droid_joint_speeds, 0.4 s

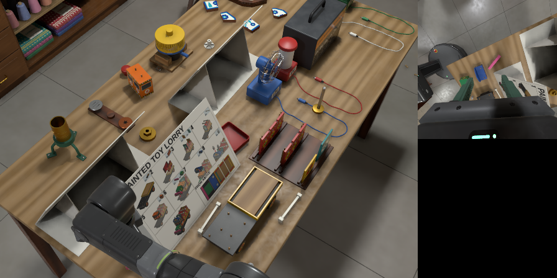R joints -13 36 64 0 80 110, 618 63 314, 0 0 -100, 99 -11 0, 64. Torso joints 494. Base. Camera 141 233 1379, 44 -40 -80, -67 -74 0

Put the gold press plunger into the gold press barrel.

[0.01, 0.00, 0.00, 0.00, 0.00, -0.01, 0.42, 0.000, 0.027, -0.050, -0.071]
